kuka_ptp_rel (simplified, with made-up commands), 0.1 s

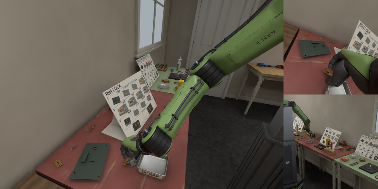R joints -19 38 76 -73 118, 223 -554 70, 1 -6 -100, -33 -94 5, 32, tips 15 23 124, 24 70 125, 6 70 125, -10 40 66. Torso joints 896. Base. Camera 507 -328 550, -75 -48 -45, -55 83 3

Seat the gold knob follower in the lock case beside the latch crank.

PTP_REL {A1 -0.78, A2 0.26, A3 -1.20, A4 2.97, A5 0.11}
GRIP(31.5)
